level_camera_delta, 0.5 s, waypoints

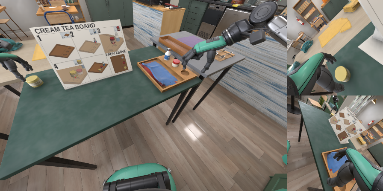R 240 253 377, -1 100 0, -93 -1 36, 67, tips 15 5 124, 24 87 126, 6 88 125, -10 40 66, -21 39 59. L -616 339 413, 0 100 -1, 39 -1 -92, 78, tips 15 0 124, 24 -93 125, 6 -93 125, -10 -41 66, -21 -39 60. Base. Camera 420, 2 77 63, 100 -3 0

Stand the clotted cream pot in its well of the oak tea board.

R500499499500500500501t500500500i500500500m500500500r500500500l500500500 L500520500500500500499t500498500i500500500m500501500r500500499l500500500 B500500500
